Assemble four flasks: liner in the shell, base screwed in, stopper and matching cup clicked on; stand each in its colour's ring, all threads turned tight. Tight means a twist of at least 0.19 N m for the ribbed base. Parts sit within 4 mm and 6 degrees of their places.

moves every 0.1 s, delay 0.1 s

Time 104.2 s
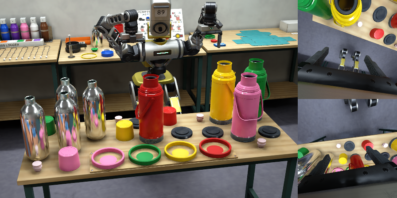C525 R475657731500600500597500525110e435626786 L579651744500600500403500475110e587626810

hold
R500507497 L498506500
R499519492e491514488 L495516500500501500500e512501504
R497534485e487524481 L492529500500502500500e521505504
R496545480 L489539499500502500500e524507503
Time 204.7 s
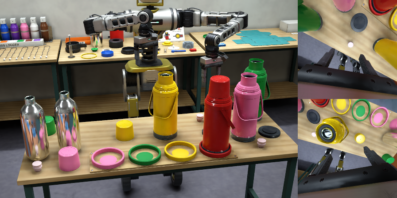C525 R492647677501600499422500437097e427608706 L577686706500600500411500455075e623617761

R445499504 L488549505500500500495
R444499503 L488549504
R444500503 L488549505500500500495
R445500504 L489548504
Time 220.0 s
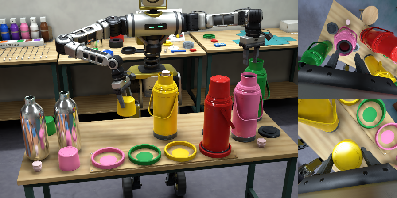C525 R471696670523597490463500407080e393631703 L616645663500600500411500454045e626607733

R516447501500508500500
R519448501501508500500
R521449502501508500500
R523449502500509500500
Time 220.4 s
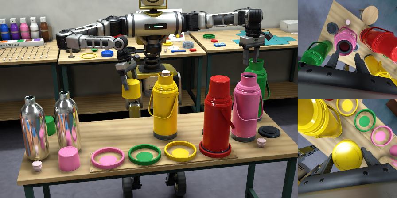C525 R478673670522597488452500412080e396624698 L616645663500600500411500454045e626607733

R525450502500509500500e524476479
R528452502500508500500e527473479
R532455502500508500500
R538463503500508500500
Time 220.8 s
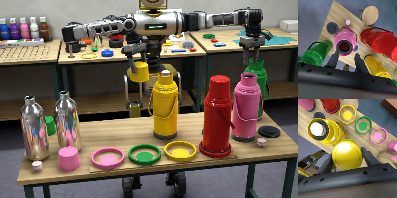C525 R489652671520597485441500419080e406614690 L616645663500600500411500454045e626607733

R545472504500508500500
R549486504500508499500
R550498504500507499500
R541504504500505500500
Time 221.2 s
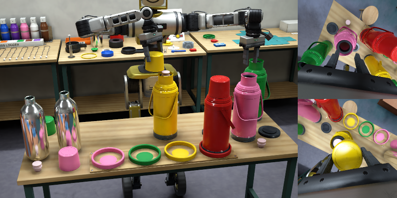C525 R508642673518597483432500427080e425605681 L616645663500600500411500454045e626607733

R528505503499503500500
R514504501
R504502500500500499500
hold
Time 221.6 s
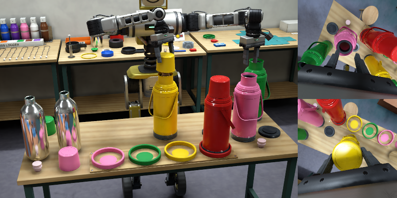C525 R519644674517597482429499430080e439604677 L616645663500600500411500454045e626607733

hold
R500503499
R500508498
R500515499
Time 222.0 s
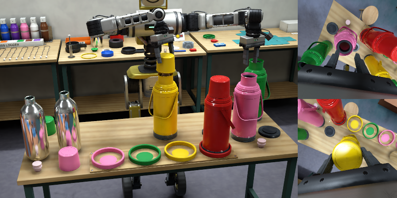C525 R519645674518597482429500430080e438604677 L616645663500600500411500454045e626607733

R500521500
R499524500
R500523500
R500520500e499507499
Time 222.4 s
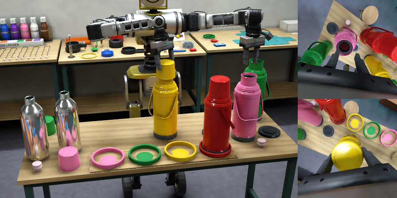C525 R519654674518597482429500430083e438608677 L616645663500600500411500454045e626607733

R500518500499500500492e500504500
R500519500
R500520500500500500492
R499518500
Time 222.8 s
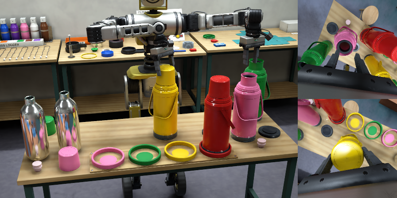C525 R519660674518596481429499430086e437611676 L616645664500600500411500454045e626608733

hold
hold
hold
hold
R501497496
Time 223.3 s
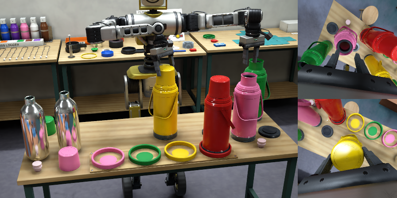C525 R519660674519596480429500430087e437612677 L615645664500600500411500454045e626607733

R503478490502500502500
R508463476
R512459467
R515465458498500498500
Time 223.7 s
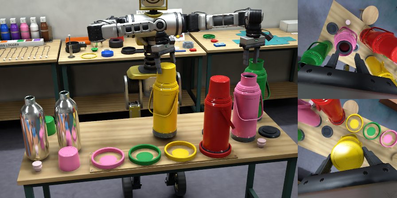C525 R520653669517597483429500430087e439608677 L616645663500600500411500454045e626608733

R517473451
R517481448
R517487448
R517494449498500499500
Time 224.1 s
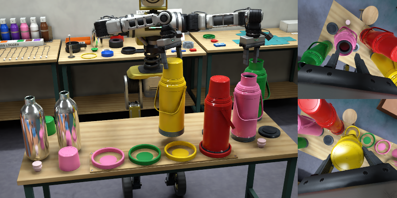C525 R527643649518597482429500430087e449604676 L616645663500600500411500454045e626607733

R516501452
R512510463
R508515476499500499500
R504514488
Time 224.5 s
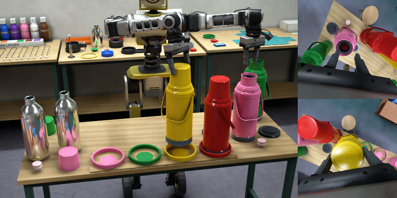C525 R533644629519596481429500429087e463606677 L616645663500600500411500454045e626607733

R502509495
hold
R500499501
hold
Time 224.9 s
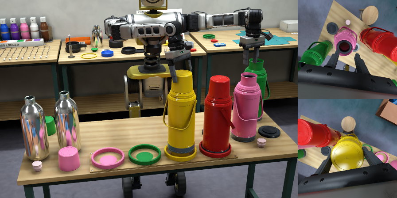C525 R535649625519596481429500429087e466609677 L616645663500600500411500454045e626607733

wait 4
R500497501
hold
hold
R499503501
R498510500
R498517500
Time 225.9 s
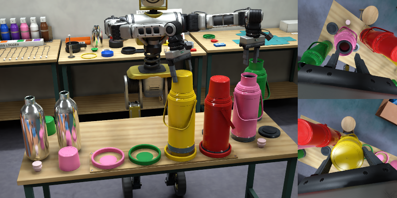C525 R535650626519596481429500429087e466609677 L616645663500600500411500454045e626607733

R499518500
R500515501
R500509500
R500503501
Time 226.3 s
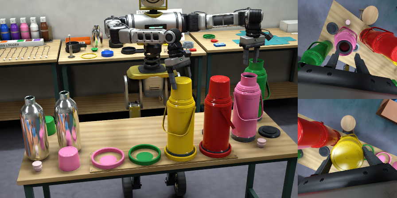C525 R534658625519596481429500430088e464613677 L616645663500600500411500454045e626607733

R499500501
hold
hold
R500501500500500500519
R500500500
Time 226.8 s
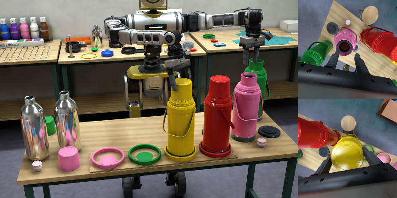C525 R534659625520596481429500429088e464613676 L616645663500600500411500454045e626607733

hold
hold
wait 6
R500501500
hold
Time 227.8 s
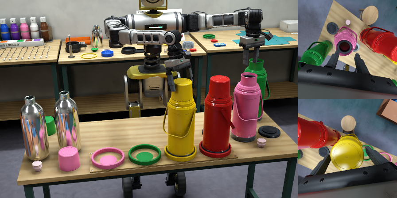C525 R534659625520596480429500429107e464613676 L616645663500600500411500454045e626607733

hold
hold
R500488500
R499475500
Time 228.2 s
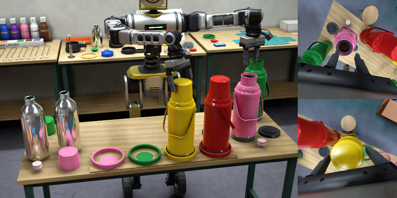C525 R534659625520596481429500429107e464614676 L616645663500600500411500454045e626607733

R495469501
R488472502500500501497
R474481502
R462489503501500501497
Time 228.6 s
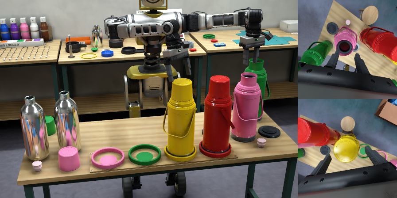C525 R531647626519596480429499429104e463608677 L616645663500600500411500454045e626607733

R452496504503500502500
R448499505503500502497
R446502505503500503500
R445503505503500503496
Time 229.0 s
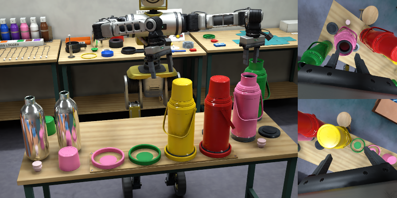C525 R510645628517597483429500429098e445607676 L616645663500600500411500454045e626607733

R445504505503500503500
R446506505503500503496
R446507505503500503500
R446508505503500503496
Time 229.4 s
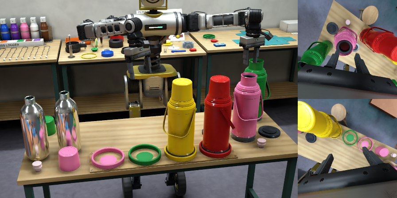C525 R487647630513598487429500429090e426609680 L616645663500600500411500454045e626607733

R446508505503500502500
R447509505503500502497
R447509505503500503500e469503519
R446510505503500503496e471503520
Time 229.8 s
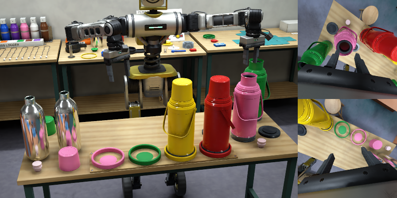C525 R464651632510599491429500429083e411612687 L616645663500600500411500454045e626607733

R446510505502500503500e473503521
R446510505503500503496
R447508505503500503500
R447510505503501503497
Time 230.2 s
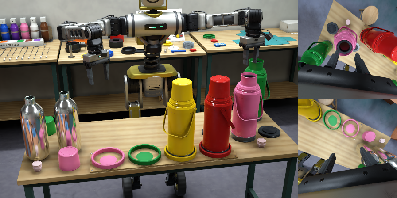C525 R440655634506600495429500429075e399613695 L616645663500600500411500454045e626607733

R446510505502501503500
R446510505502500503497
R447510505502500502500
R451509504502500502500
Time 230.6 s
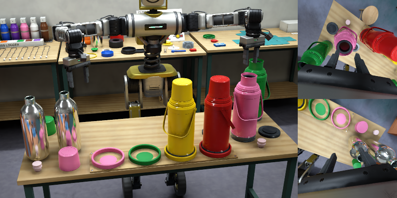C525 R417659637502600498429500430069e392616703 L616645663500600500411500454045e626607733

R461507503
R473505502501500501500
R486502501
R496500500500500501500
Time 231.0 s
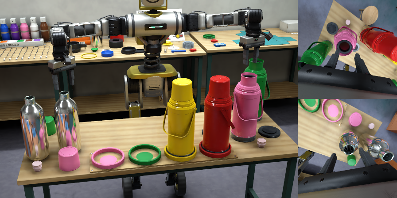C525 R402662638501600500429500430069e388617708 L616645663500600500411500454045e626607733

R500500500
hold
R500502500
R500510500
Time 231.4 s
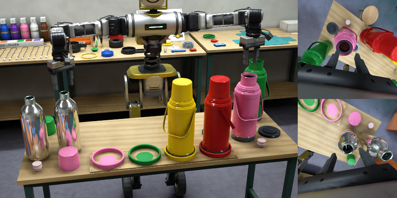C525 R402662638500600500429500430069e388617708 L616645663500600500411500454045e626607733

R500520499
R499524499
R499522499
R500515500
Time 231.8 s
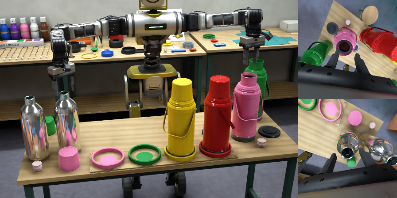C525 R402670638500600500429500430069e388619708 L616645663500600500411500454045e626607733

R500509500500500500460
R500505500500500500460
R500503500500500500460
R500502500500500500460
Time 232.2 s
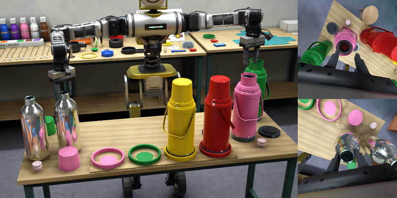C525 R402673638500600500429500430043e388620709 L616645663500600500411500454045e626607733

R500502500500500500490
R500502500500500500490
R500502500500500500490
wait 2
R504490501
R510479503
R522471506e501489500
R534470510
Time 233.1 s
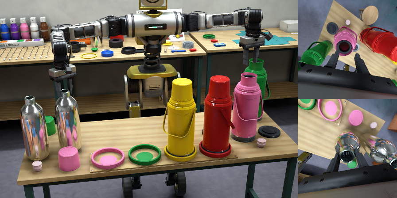C525 R403670638500600500429500430044e388619708 L615645663500600500411500454045e626607733

R544476513
R549484514500500499500
R552490514
R553493515
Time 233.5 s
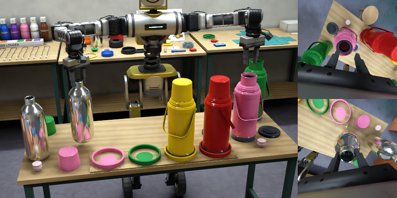C525 R421660643500600500429500430044e389616707 L616645663500600500411500454045e626607733

R553496515
R553497515
R553498516e516495482
R553498516
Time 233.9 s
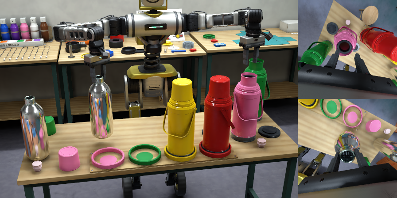C525 R443659649500600500429500430044e394616701 L616645663500600500411500454045e626607733

R553498515
R553498515
R553499515
R553499515
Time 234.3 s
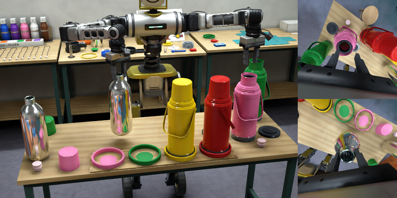C525 R466659656500600500429500430044e404614691 L616645663500600500411500454045e626607733

R553499515
R553499515e540494480
R553500516e543494482
R552500516e544495485
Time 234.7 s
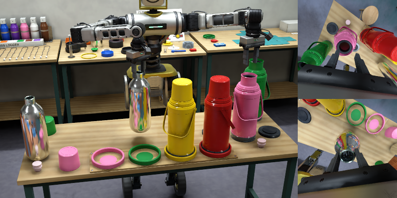C525 R489659662500600500429500430044e420613682 L616645663500600500411500454045e626607733

R552501515e545497488
R552502515e547497491
R553504515
R552507515
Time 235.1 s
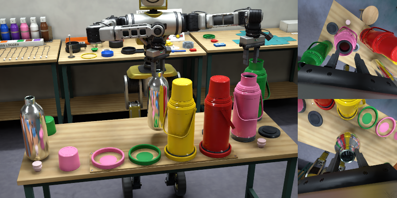C525 R511660669500600500429500430044e440611676 L616645663500600500411500454045e626607733

R549513514
R544518512
R531522509
R518522506
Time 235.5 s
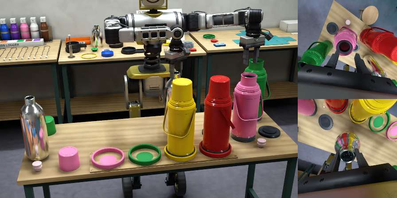C525 R533666675500600500429500430044e460613676 L616645663500600500411500454045e626607733

R508517503
R503511501
R501505500
R500505500500500500524
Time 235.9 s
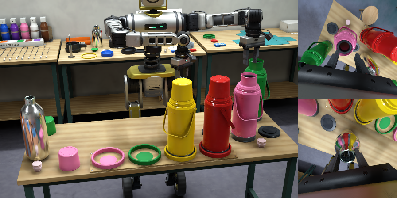C525 R538673676500600500429500430044e466617676 L616645663500600500411500454045e626607733

R499504500
hold
hold
hold
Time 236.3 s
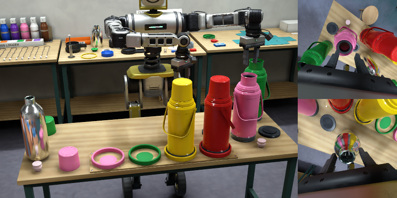C525 R538674676500600500429500430068e466618676 L616645663500600500411500454045e626607733

hold
hold
R500487500 L488502501
R498473499 L475505504498500499505
R491464497 L462508506496500498500
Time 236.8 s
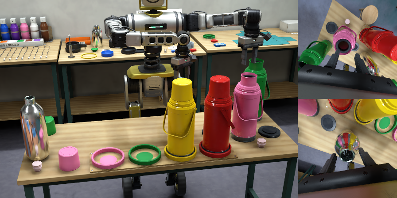C525 R538671677500600500429500430068e466617676 L612646664500600499411500454048e626607733

R482464493 L454510508495500498503
R469468488 L449511508495500498500
R458475483 L447511508495500497503
R451482481 L447511508495500497500e493495488
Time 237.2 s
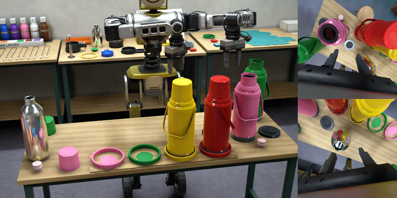C525 R528656673500600500429500430068e458609676 L593650667504600492411500454056e626609733

R449487480 L448511508495500498504
R448491480 L448510508495500498500
R447493480 L448511508495500498503
R447494479 L448511508495500498500
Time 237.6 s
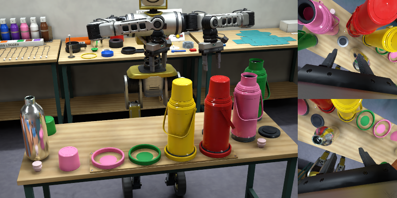C525 R506651664500600500429500430068e438608677 L570655671509598484411500454063e622607726

R447495479 L448511508495500498503
R447496479 L449511508495500498500
R447497480 L452510508495500498500
R447497480 L462508506496500498500
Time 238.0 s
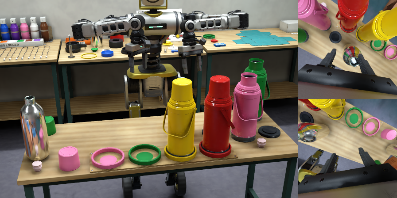C525 R483649655500600500429500430068e420609682 L548660674512597477411500454066e611606713

R448496479 L473505504e478495484
R448496479 L487503502499500500500
R448496479 L496501501
R447496480
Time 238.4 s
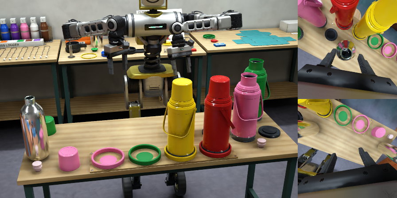C525 R460648647500600500429500430068e407611689 L539662676514596474411500454066e601605706

R447496480
R448497479
R450497480e490497510
R460497485
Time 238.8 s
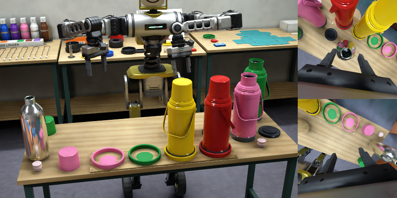C525 R438646638501600500429501430068e400612695 L538662676513596474411500455066e601605706

R473498490
R486499494
hold
hold
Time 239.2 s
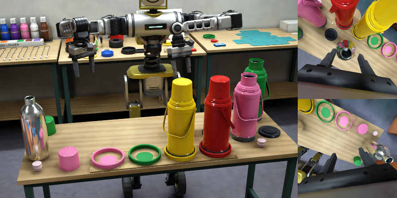C525 R428645634500600500429500430068e398611697 L538662676513596474411500455066e602605706

hold
hold
L500510500
L500520500
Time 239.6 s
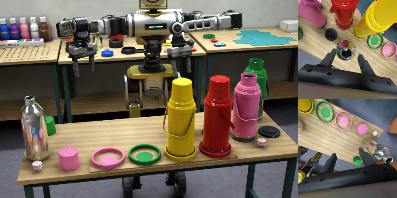C525 R428645634500600500429500430068e398610697 L538662676513596474411500454066e602605706

L500524500
L500522500
L500515500
L500509500500500500460
